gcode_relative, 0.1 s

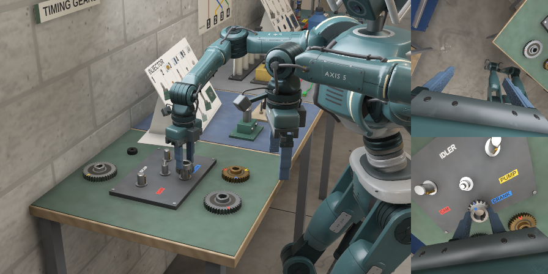R 509 -73 68, -1 1 -100, -64 -77 0, 37. L 317 344 287, 0 0 -100, 0 -100 0, 110. Base. Camera 509 1302 789, -4 -91 -42, -100 4 0

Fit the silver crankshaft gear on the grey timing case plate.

T1 G91 G1 X0.0 Y0.1 Z-2.6 A0.0 B0.0 C0.0 S0.2
